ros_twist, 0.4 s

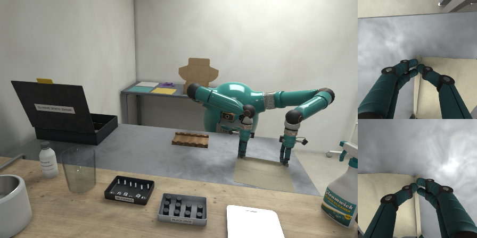R 507 40 29, 3 0 -100, -99 10 -3, 0, tips 0 -8 147, 12 6 147, -12 6 148. L 530 247 29, 4 0 -100, 99 -10 4, 0, tips 0 8 146, 12 -6 147, -12 -5 147. Base. Camera 1613 -125 621, -92 -15 -36, -17 98 3

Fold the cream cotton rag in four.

right_twist: {linear: {x: -0.048, y: -0.008, z: 0.026}, angular: {x: -0.01, y: -0.15, z: 0.04}}
right_gripper: {position: 0.000}
right_thumb: {thumb_x: 0.000, thumb_y: 0.000, thumb_z: 0.000}
right_index: {index_x: 0.000, index_y: 0.000, index_z: 0.000}
right_middle: {middle_x: 0.000, middle_y: 0.000, middle_z: 0.000}
left_twist: {linear: {x: -0.053, y: -0.007, z: 0.026}, angular: {x: -0.01, y: -0.16, z: 0.04}}
left_gripper: {position: 0.000}
left_thumb: {thumb_x: 0.000, thumb_y: 0.000, thumb_z: 0.000}
left_index: {index_x: 0.000, index_y: 0.000, index_z: 0.000}
left_middle: {middle_x: 0.000, middle_y: 0.000, middle_z: 0.000}
cmd_vel: {linear: {x: 0.000, y: 0.000}, angular: {z: 0.000}}
